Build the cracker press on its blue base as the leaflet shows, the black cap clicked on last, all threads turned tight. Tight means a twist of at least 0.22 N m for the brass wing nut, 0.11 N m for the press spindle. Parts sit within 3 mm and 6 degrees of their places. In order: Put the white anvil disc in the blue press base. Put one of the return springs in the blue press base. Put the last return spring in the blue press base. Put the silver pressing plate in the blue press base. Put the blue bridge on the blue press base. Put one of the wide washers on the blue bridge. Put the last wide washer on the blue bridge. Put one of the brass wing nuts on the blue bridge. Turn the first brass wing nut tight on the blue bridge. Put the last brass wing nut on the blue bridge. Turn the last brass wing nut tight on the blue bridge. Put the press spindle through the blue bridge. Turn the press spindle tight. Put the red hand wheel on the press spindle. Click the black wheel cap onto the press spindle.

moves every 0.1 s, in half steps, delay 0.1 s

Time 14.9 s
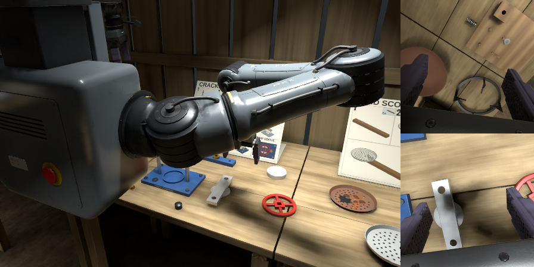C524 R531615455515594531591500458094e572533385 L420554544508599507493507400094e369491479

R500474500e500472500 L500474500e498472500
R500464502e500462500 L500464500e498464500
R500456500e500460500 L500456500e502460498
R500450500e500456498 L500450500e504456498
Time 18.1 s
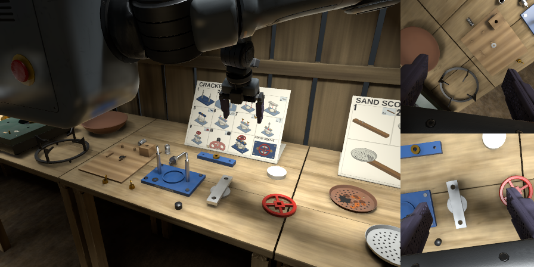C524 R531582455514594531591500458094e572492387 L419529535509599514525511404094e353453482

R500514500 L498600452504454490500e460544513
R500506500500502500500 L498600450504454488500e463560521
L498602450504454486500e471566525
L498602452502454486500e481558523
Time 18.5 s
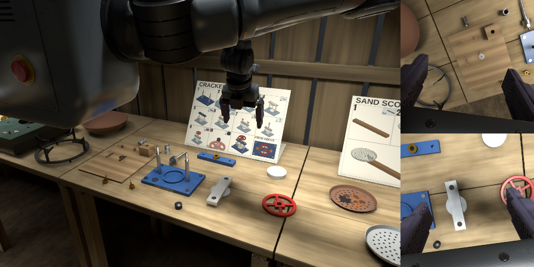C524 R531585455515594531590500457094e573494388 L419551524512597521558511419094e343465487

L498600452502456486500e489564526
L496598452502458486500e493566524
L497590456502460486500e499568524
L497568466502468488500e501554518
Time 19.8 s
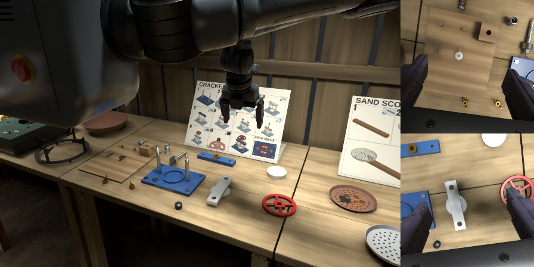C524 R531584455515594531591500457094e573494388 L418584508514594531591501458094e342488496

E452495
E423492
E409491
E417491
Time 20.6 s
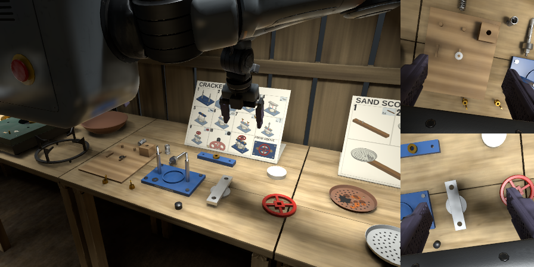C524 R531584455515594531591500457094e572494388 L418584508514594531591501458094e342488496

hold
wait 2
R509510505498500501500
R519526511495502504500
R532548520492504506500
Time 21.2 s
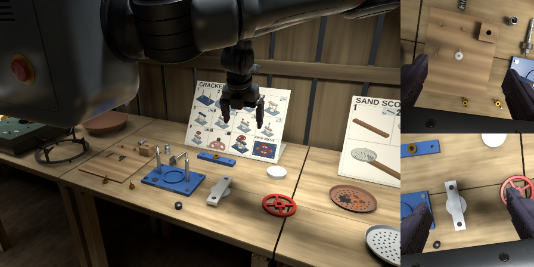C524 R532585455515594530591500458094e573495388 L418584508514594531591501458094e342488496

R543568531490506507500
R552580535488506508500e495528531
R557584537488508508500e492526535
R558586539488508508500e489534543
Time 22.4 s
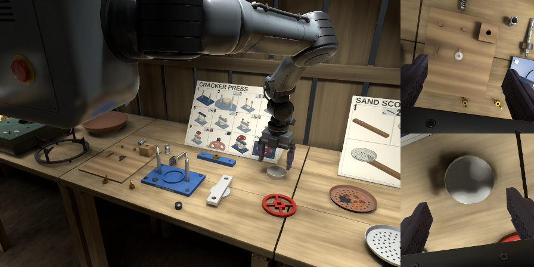C524 R565636478500600502583501444094e559521417 L418584508514594531591500458094e342488496

R511516508498502501500
hold
hold
hold
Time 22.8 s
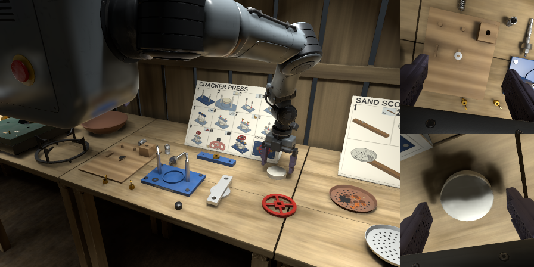C524 R568640480499600500582501443094e555525422 L418584508514594531591500458094e341489495

R500508500501500497494
R500518500
R497524499
R500522500
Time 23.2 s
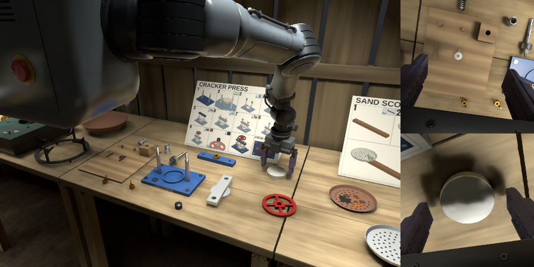C524 R568642480500600500582500443094e554526422 L418584508514594531591500458094e341489495

R500518500
R500512500
hold
hold
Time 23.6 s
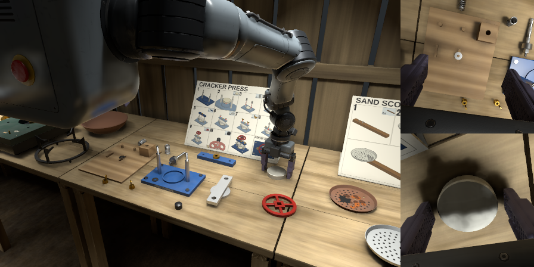C524 R568646480500600500582500443088e552529423 L418584508514594531591500458094e341489495

hold
R500500500500500500460
R500500500500500500460
R500500500500500500460
hold
R500500500500500500460
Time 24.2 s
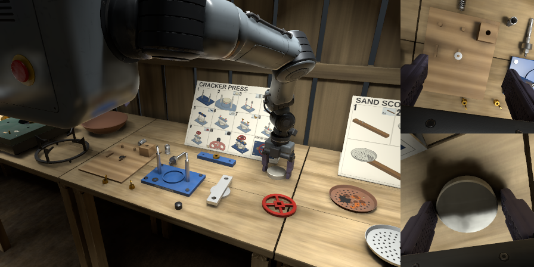C524 R568646480500600500582500443074e552530423 L418584508514594531591500458094e341489495

R500500500499500498490
R500500500499502498490
R500500500500500500490
hold
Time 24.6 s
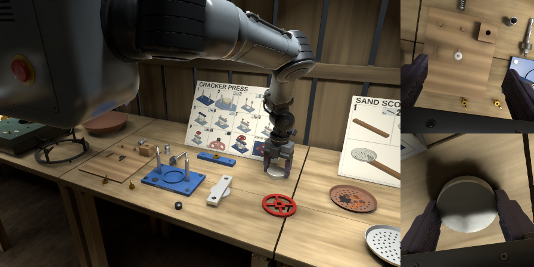C524 R568646480501600500582499442068e552530423 L418584508514594531591500458094e341489495

hold
hold
hold
R496484500
R487468500500496500500
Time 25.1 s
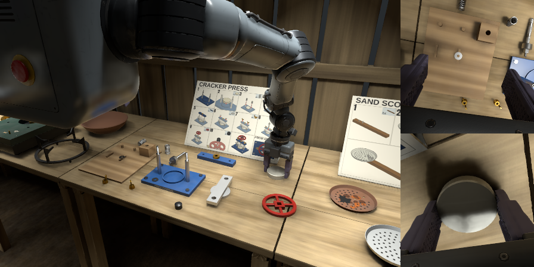C524 R568646479501600500582499443068e552530423 L418584508514594531591500458094e341489495

R457454498500480500500
R420450495500464500500
R398450495500454500500e513446499
R391452494498452501500
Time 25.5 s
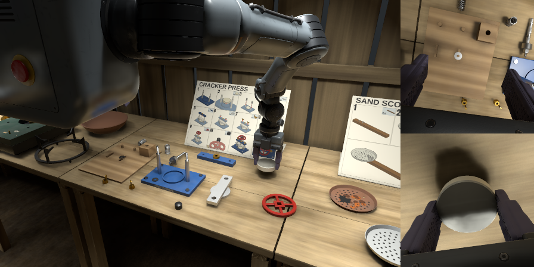C524 R555636479501600501591499460068e557521420 L418584508515594531591500458094e341489495

R387450494499450503500
R387452491499450503500
R390452492500450500500
R388452493500450500500
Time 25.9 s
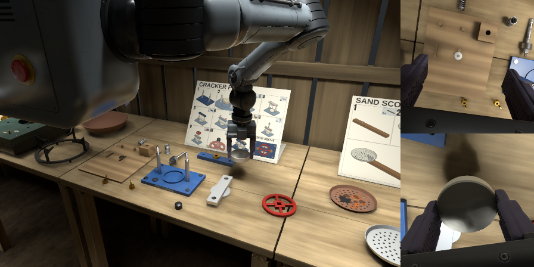C524 R530625477500600501600500497068e556511423 L418584508515594531591500458094e341489495

R387452494498450501500e465464538
R387452494498450501500e457462545
R388452493500452500500
R388454493500452500500
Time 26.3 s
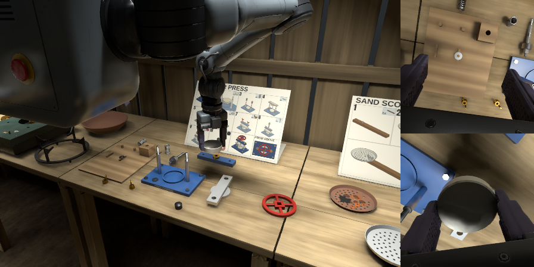C524 R505614475500600501593499536068e549503431 L418584508514594531591500458094e342488495

R388454493498450501500
R389460494500450500500
R404496492500456500500
R421534493498466501500
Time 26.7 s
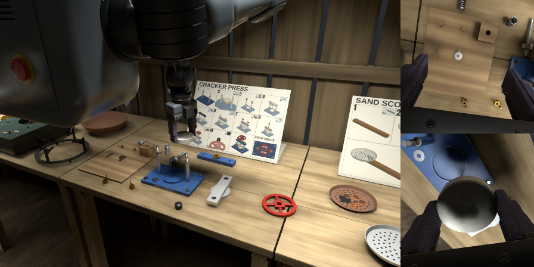C524 R480606473500600501573499568068e537497440 L418584508514594531591500458094e342488496

R454556497500482500500
R487558500501494502500
R502542499501500502500
R503522501
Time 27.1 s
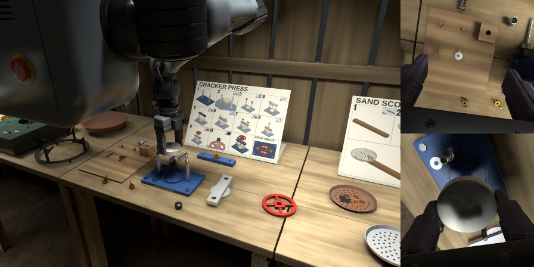C524 R472617472500600500564500577068e527505446 L418584508514594531591500458094e342488496

R499510503
hold
hold
hold
R500514500e495504503
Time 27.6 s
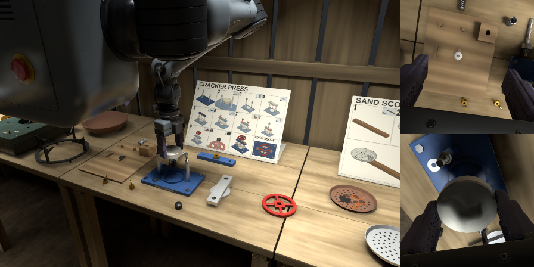C524 R472619473500600501565500576068e527507446 L418584508515594531591500458094e341488495

R502532499e491516504
R501556497
R500570500
R500570500
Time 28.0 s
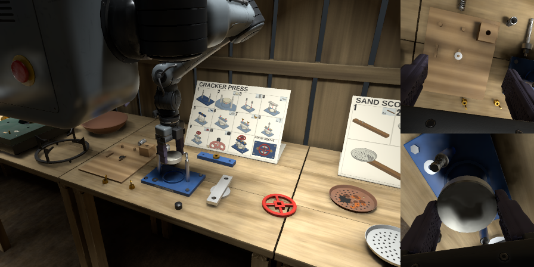C524 R472626473500600501565500576068e525511447 L418584508514594531591500458094e341489495

R500556500503498501500e500556491
R502538499e507548488
R502522499500500500500e502522495
hold
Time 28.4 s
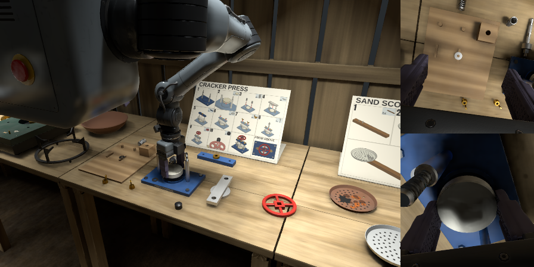C524 R472639472499600501564499577068e524523446 L418584508515594531591500458094e341488495

hold
hold
R500500500
hold
R500504500
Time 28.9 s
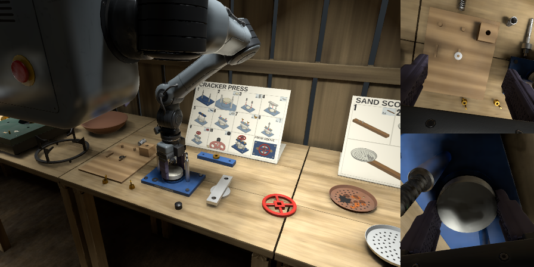C524 R472640473499600501564499577068e524523446 L418584508515594531591500458094e341489495

R500506500
R500508500
R502508499
R502508499
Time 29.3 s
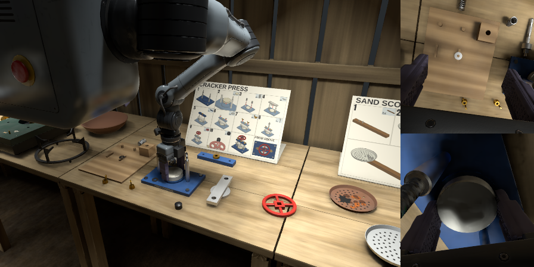C524 R472642473499600501564499577068e523524446 L418584508514594531591500458094e341489495

R500506500
hold
hold
R500502500500500500516
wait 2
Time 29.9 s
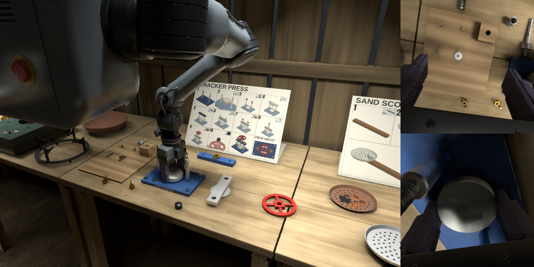C524 R472643473499600501564500577068e523525446 L418584508515594531591500458094e341489495

hold
hold
hold
hold
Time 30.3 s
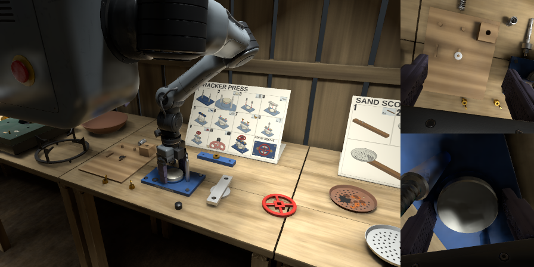C524 R472643472499600501564500577084e523525446 L418584508514594531591500458094e341489495

hold
R500482500 L511512504500504500460
R500460500 L524530509500508500500
R501428502 L543554515500512500500
R502402499500502500500 L558572519500518500500
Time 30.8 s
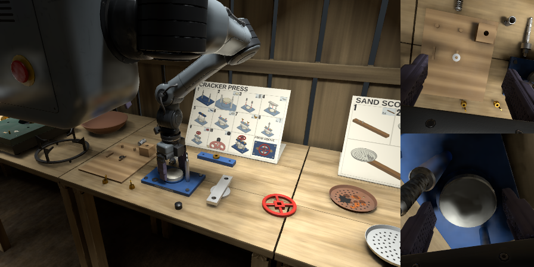C524 R472639473499600501564499577084e524523446 L420587509515594530589500455094e344490497

R519390493501510497500 L570584522500522500500e572542530
R537394485503522496500 L575590524502524499500e576544526
R570426474507542497500 L576592526501524497500e574552521
R597462461509558496500 L574592527501524497500e561570513
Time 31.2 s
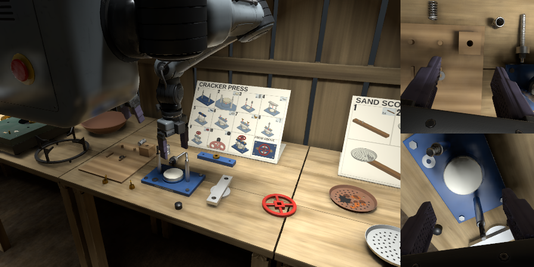C524 R476616471501600503570497571084e533507443 L435606514519594528581501442057e360499504

R608482456512564497500 L576590526502524499500e561578507
R608490456513566499500 L571586524504522498500e563568502
R608492458513566500500 L559570521503518496500
R608494456515564499500e573496406 L542552514501514497500
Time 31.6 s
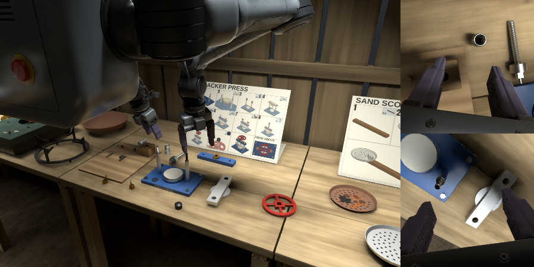C524 R499610462506599511595491530084e552504428 L451626520525594525569501428054e375514505

R606492457516564501500e566494401 L527532510501508497500
R606492457517564503500e561498390 L516518506502504499500
R606494457518564505500 L505508502
R602496459518560505500
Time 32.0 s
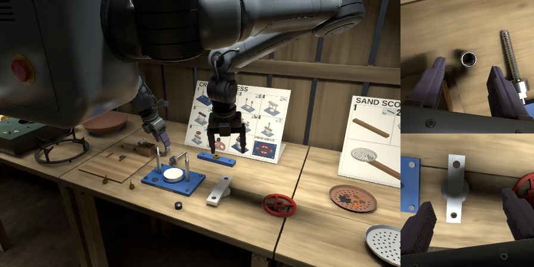C524 R523608453512598518597492479084e568503404 L458634522527593523564500423054e382520505

R577510471515546504500
R551524481510530502500
R526526490504514500500e505524469
R509520496502504499500e501520488
